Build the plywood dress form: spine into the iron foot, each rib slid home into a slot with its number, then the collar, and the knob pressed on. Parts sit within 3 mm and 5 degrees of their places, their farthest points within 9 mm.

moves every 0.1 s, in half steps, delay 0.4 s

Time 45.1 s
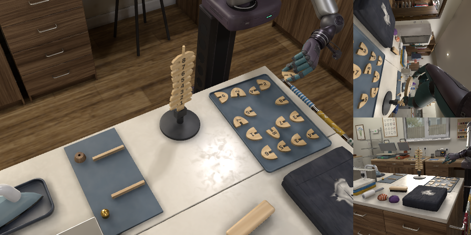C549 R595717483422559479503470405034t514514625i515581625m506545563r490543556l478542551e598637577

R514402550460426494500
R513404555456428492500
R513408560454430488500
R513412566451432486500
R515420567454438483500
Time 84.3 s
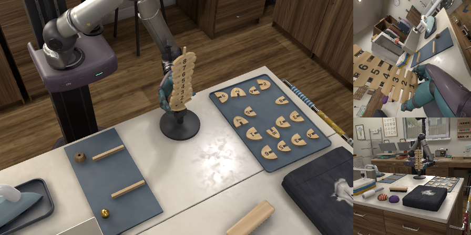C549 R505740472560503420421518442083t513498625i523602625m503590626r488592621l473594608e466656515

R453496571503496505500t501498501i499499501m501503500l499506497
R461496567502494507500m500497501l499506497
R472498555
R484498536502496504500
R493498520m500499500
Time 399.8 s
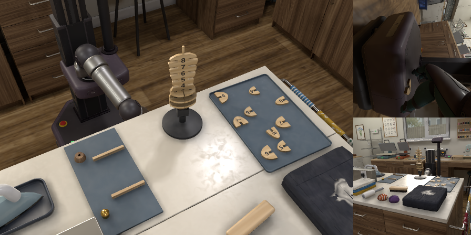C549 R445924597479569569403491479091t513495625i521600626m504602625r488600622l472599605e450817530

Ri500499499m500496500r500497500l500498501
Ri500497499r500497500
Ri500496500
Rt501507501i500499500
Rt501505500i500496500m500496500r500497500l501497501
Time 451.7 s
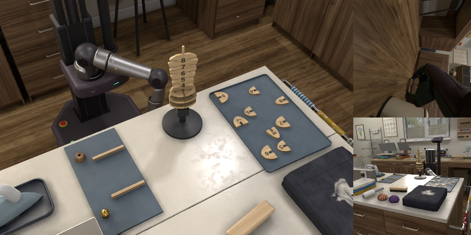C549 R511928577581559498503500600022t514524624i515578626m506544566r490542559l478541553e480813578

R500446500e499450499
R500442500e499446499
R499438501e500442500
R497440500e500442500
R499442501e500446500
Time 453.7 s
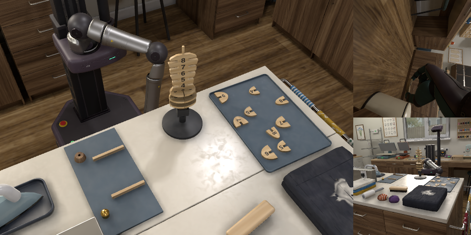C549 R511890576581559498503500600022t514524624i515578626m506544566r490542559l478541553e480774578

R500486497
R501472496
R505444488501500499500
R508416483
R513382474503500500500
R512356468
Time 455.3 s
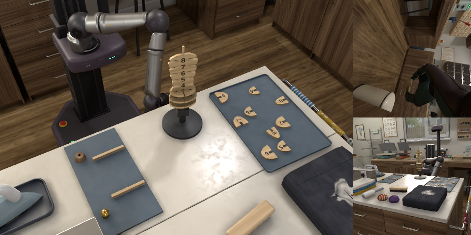C549 R515840565581559500502497600022t514524625i515577626m506544565r490542558l479541552e481732580

R491324457503494497500e437398513
R488324457503492497500e433404512
R482324457503492497500e431412508
R478324456503490497500e429420504
R472326456503490497500e417418490
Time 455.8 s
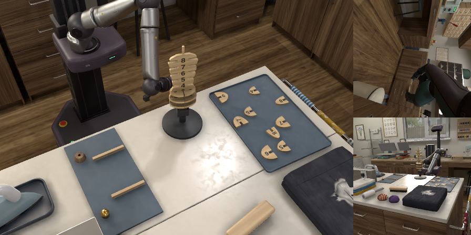C549 R515806557581558504499495600022t514525624i515577625m506545563r490543556l478542551e471707583

R468326455504488496500e402416474
R459328455503486494500e390418463
R452330454503484494500t501508499i501492499e389428459
R442334454501482493500t501505499i501495499m500499501r500500501l501500501e386438457
R431338454501480493500m500499502r500499502l501499502e387448452
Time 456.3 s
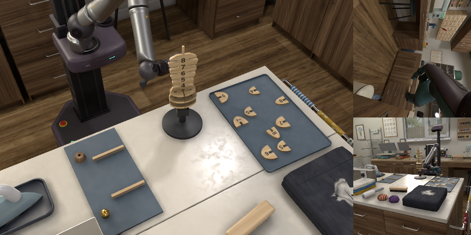C549 R512773549582557510493493600022t514525624i515577625m506545563r490543556l478542551e458690584

R415346454502478491500m500499503e390458449
R406360456501476490500t500506499e401470452
R405388463501476490500t500507499i500494500r500500501e407480451
R413416471502478491500t500508499i500493500e402486447
R425440479501482493500t501509498i501490499m500500499r500500499e402492447
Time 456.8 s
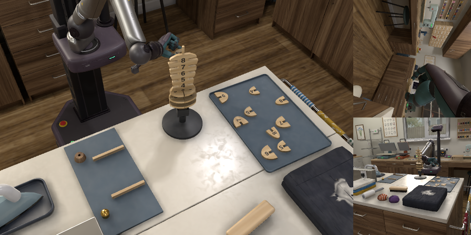C549 R504741541582553519482492598022t514524624i516578625m506545564r490543557l479542552e437676576

R438458485501486493500t500505499i500494499e414496452
R454472491500490494500t501505499e434500465
R471484496m500500501r500500501
Rl500500501
hold
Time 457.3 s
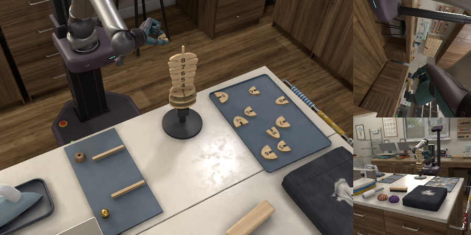C549 R487720534581549532468492594021t514525625i515578625m506544566r490542559l479541553e417672567

hold
hold
hold
hold
hold
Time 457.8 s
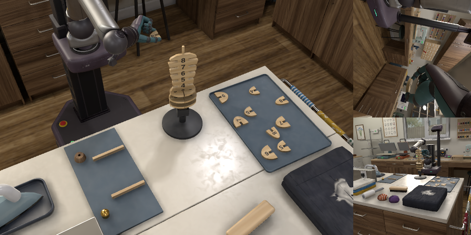C549 R482717533581547535464493593022t514524625i515578625m506544566r490542559l478541554e409671563

hold
R497498503
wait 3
R497490500e500490497
R497476500e500478497
R497460500e500462497
R499444501e499452499
R499434501e500446500
R497434503e500444500
R496436502e500444500
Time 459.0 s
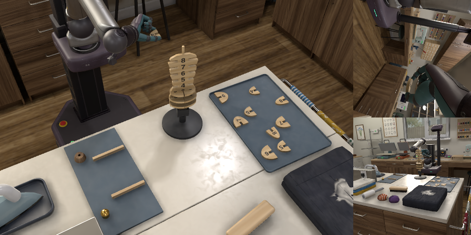C549 R482715533581547535464493593022t514524625i515578625m506544566r490542559l478541554e409670563

R496440502t499506499i501494500e501444499
R497440500e501444499
R499442501e501444499
R499442501e500444497
R499444501e500444497
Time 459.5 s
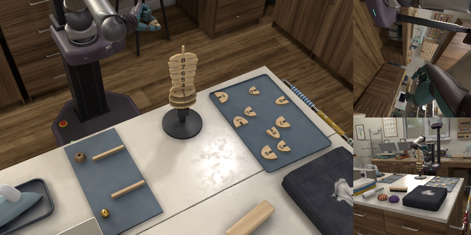C549 R482703533581547535464493593022t514524625i515578625m506544566r490542559l478541554e409660563

R497444500e500444497
R497444500e501444499
R496444502e501444499
R497444503e501444499
R497442503e501444499
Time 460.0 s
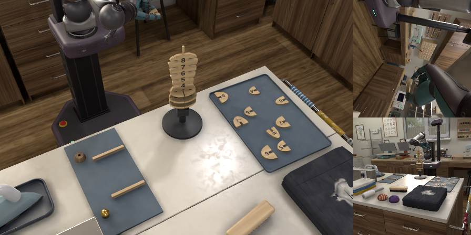C549 R482692533581547535464493593022t513524624i515578625m506544566r490542559l478541554e408650563

R499442501t502506499e501444499
R499444501e503444497
R497454500e501444496
R497468500e501456496
R496482502
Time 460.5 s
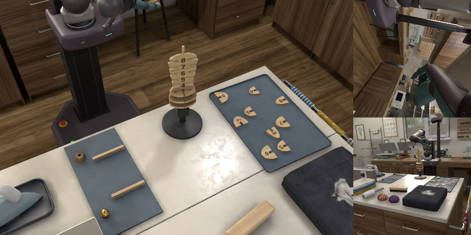C549 R482682533581547535464493593022t513524624i515578625m506544566r490542559l478541554e408639563

hold
hold
hold
hold
B503500500
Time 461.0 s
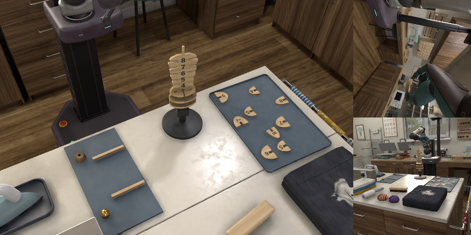C549 R482675533581547535464493593022t514524625i515578625m506544566r490542559l478541554e409629563

B511501500
B525501500
B539502500
B551502500
B559503500
B562503500
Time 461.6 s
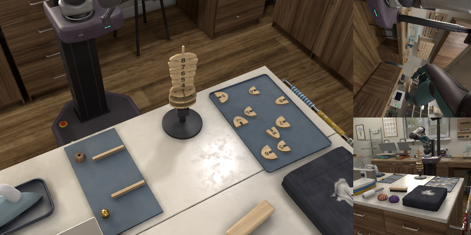C549 R482674533581547535464493593022t514524625i515578625m506544566r490542559l478541554e409629562

B562503500
B558503500
B551502500
B540502500
B528501500
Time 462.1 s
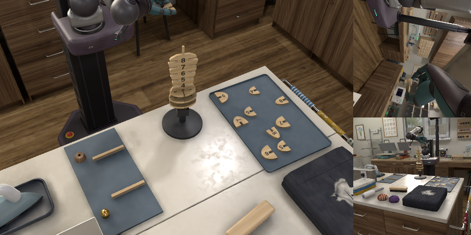C549 R497675510581547535464493593022t514524625i515578625m506544566r490542559l478541554e424629540

B514501500
hold
hold
hold
hold
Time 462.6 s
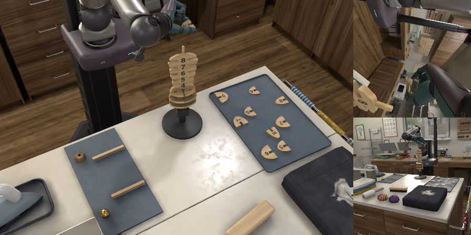C549 R510675489581547535464493593022t514524625i515578625m506544566r490542559l478541554e437629520

hold
hold
hold
R490508508501504496500
R485520514500508492500
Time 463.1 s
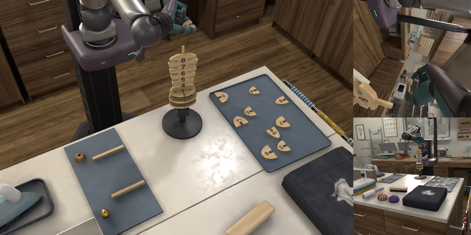C549 R510675489581547535464493593022t514524625i515578625m506544566r490542559l478541554e437629519

R470544524500516482500
R455568535500524473500
R436598542498534466500
R420622541495540463500
R407636526494540468500t500507499i500493499
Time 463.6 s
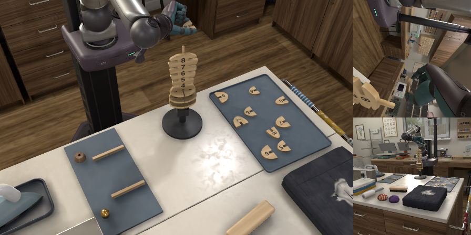C549 R510676489582545534465493593022t514524625i515578625m506544566r490542559l478541554e437629519

R402642504492536476500t500509498i500492499m500500499r500500499l500500499
R405634466494524495500i501491499m500500498
R414620431495512512500t501511498i501490499r499501498l500501498
R433594395499496531500t501512497i501488498m500501498
R456572372501486544500r500501498
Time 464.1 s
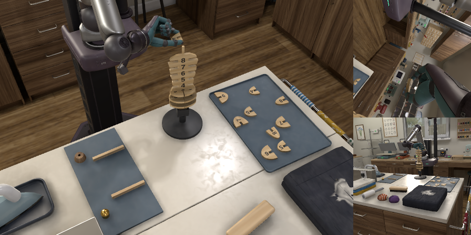C549 R499693495595527515484500599022t514524625i515578625m506544566r490542559l478541554e431625527

R489546375503480548500l500500499
R518526393501482547500m500500499
R534510429501486535500
R538502461
R527498484
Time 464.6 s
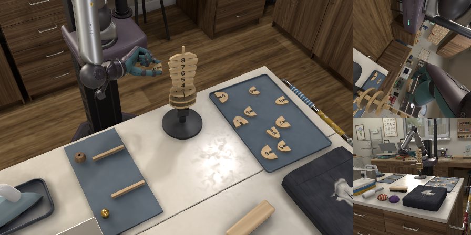C549 R484715481594534507492501600022t514525624i515577625m506545564r490543557l478542552e431632511

Rt501508499i501492499
Rt501506499i501495499m500500501r500500501l501500501
R501498501m500499502r500499502
Ri500495500m500499503l501499502
Rr500499502
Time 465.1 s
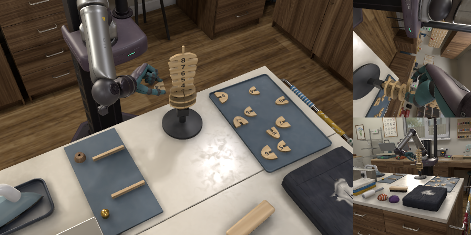C549 R488719467583553516483498598022t514524624i515577625m506545563r490543556l478542551e437638501

hold
R506498503
R513498504
R520496505499500501500
R524498506
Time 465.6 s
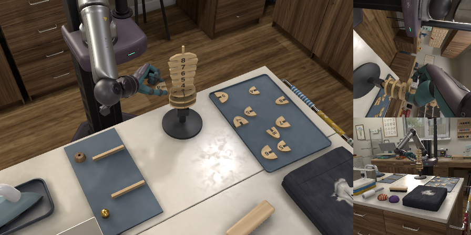C549 R489719467583553516483498598022t514524624i515578625m506544565r490542558l479541553e437638501

R524496506
R522498506
R519496506500500503500
R519496506499500507500
R517494505498500509500
